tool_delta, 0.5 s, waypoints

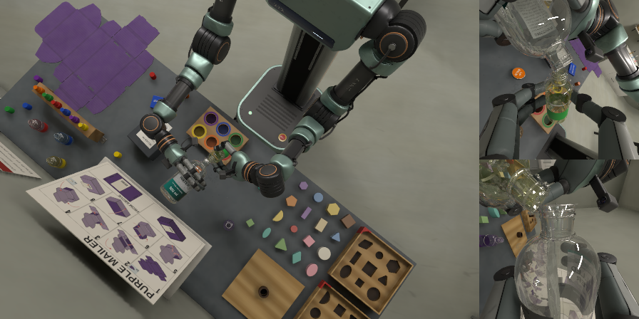R -114 1015 94, 63 0 -77, -1 -100 -1, 12, tips 0 -19 143, 12 10 143, -12 10 143. L -65 1051 191, -64 65 40, -1 -53 85, 30, tips 0 23 144, 12 -24 146, -12 -25 146. Base. Camera 1303, 0 99 17, 100 0 0

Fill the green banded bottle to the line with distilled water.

R500501500500500500489t500516494i500490497m500496499 L500500500500500500485t500470485i500524492m500524492 B500500500
